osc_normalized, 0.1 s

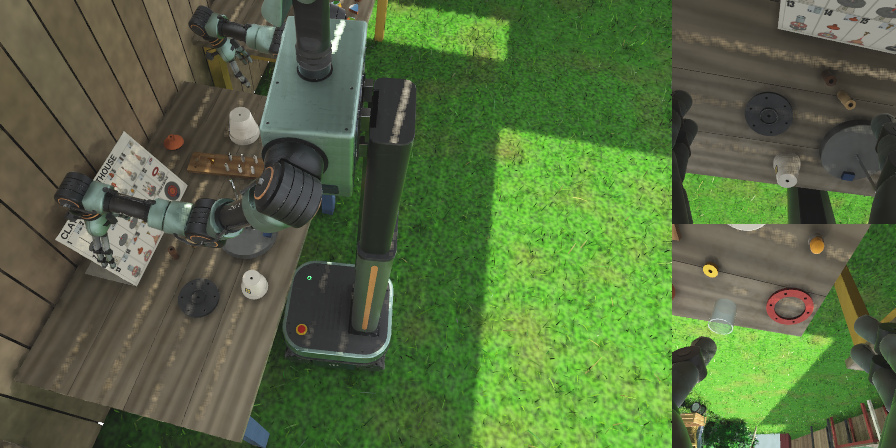R 402 -567 281, -43 -9 -90, 21 -98 0, 102, tips 0 -60 145, 12 59 147, -12 59 147. L 605 159 318, 0 0 -100, 0 -100 0, 126, tips 0 75 145, 12 -74 147, -12 -74 147. Base. Camera -54 688 1444, 5 -50 -87, -99 -11 0

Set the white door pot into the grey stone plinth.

[-0.002, 0.001, 0.001, 0.000, 0.000, 0.000, -0.61, 0.000, 0.000, 0.000, 0.000, 0.000, 0.000, 0.000, 0.000, 0.000, -0.002, 0.001, 0.001, 0.000, 0.000, 0.000, -1.00, 0.000, 0.000, 0.000, 0.000, 0.000, 0.000, 0.000, 0.000, 0.000, 0.090, 0.064, 0.043]
